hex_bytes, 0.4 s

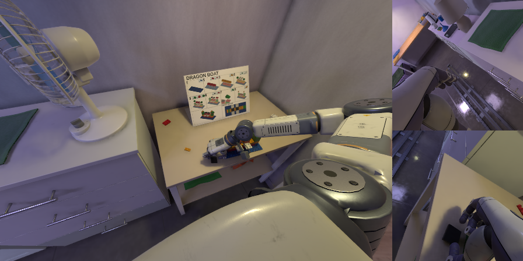R 91 585 333, 0 100 0, -100 0 -3, 23, tips 16 21 106, 17 73 107, 6 43 75, -10 40 66, -22 39 60. L -344 79 41, -1 100 -6, 100 2 4, 96, tips 15 12 123, 21 -106 124, 4 -106 125, -13 -107 122, -28 -104 102. Base. Head -29 48. Camera 601, 0 74 67, 100 0 0

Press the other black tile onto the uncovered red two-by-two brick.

80280D851800800800C3F800800800800800800800800800800800800800800800800800800800800800000800800800800800800800800800800800800800800800800800800800800
